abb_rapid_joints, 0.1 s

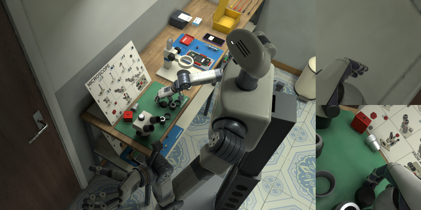R joints -17 39 -14 106 25 -42 11, 403 -298 823, 0 -1 -100, 97 24 0, 42, tips 15 17 125, 24 74 126, 6 74 125, -10 41 66, -21 39 60. L joints 25 20 35 142 -14 -63 82, 416 523 1480, 95 27 17, 32 -88 -35, 96, tips 15 12 123, 21 -106 124, 4 -106 125, -13 -107 122, -28 -104 102. Torso joints 860. Base. Camera 187 784 2241, 14 -59 -79, -96 -27 4
T_ROB_R: MoveAbsJ [-16.6,39.5,-13.9,106.1,25.2,-42.0,10.7], vmax, fine, tool0;
T_ROB_R: g_MoveTo 42.4;
T_ROB_R: Set_thumb [15.1,16.6,124.9];
T_ROB_R: Set_index [23.5,73.8,125.7];
T_ROB_R: Set_middle [6.5,74.3,125.4];
T_ROB_R: Set_ring [-9.8,40.7,66.1];
T_ROB_R: Set_little [-20.9,39.2,59.6];
T_ROB_L: MoveAbsJ [25.3,19.6,34.6,141.8,-14.5,-63.4,81.6], vmax, fine, tool0;
T_ROB_L: g_MoveTo 96.0;
T_ROB_L: Set_thumb [15.0,12.0,123.1];
T_ROB_L: Set_index [21.1,-105.6,124.2];
T_ROB_L: Set_middle [3.9,-106.2,125.3];
T_ROB_L: Set_ring [-12.6,-106.9,121.5];
T_ROB_L: Set_little [-28.2,-104.4,102.2];
Set_torso [859.6];
Set_base [0.0,0.0,0.0];

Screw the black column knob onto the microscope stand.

T_ROB_R: g_MoveTo 33.1;
T_ROB_R: Set_thumb [15.1,21.6,124.9];
T_ROB_R: Set_index [23.6,67.8,125.7];
T_ROB_R: Set_middle [6.5,69.2,125.4];
T_ROB_R: Set_ring [-9.8,40.9,65.3];
T_ROB_R: Set_little [-20.7,39.2,58.9];
Set_base [0.0,-0.1,0.0];
